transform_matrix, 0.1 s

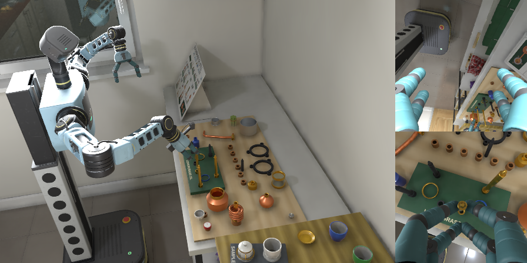R 511 -262 134, 49 14 -86, 27 -96 0, 4, tips 18 -9 129, 19 11 130, -19 5 130, -19 -4 130. L 307 299 258, 5 -34 -94, 99 16 0, 99, tips 19 58 131, 19 -57 131, -19 -57 131, -19 57 131. Base. Camera 329 -1493 1110, 14 81 -57, 97 -22 -8
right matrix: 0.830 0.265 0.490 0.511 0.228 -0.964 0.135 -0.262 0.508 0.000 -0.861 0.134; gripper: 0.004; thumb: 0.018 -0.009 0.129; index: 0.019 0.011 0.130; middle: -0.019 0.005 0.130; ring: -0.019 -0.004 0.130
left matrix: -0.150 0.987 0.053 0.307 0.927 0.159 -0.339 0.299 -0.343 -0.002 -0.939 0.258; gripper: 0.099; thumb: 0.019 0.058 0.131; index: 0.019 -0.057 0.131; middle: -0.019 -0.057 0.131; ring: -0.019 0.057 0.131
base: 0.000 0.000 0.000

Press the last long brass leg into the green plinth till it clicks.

right matrix: 0.833 0.266 0.485 0.507 0.230 -0.964 0.133 -0.265 0.503 0.001 -0.864 0.130; gripper: 0.000; thumb: 0.018 0.018 0.111; index: 0.019 -0.029 0.097; middle: -0.019 -0.034 0.095; ring: -0.019 0.037 0.093
left matrix: -0.150 0.987 0.053 0.307 0.927 0.160 -0.339 0.299 -0.343 -0.002 -0.939 0.258; index: 0.019 -0.058 0.131; middle: -0.019 -0.058 0.131; ring: -0.019 0.058 0.131
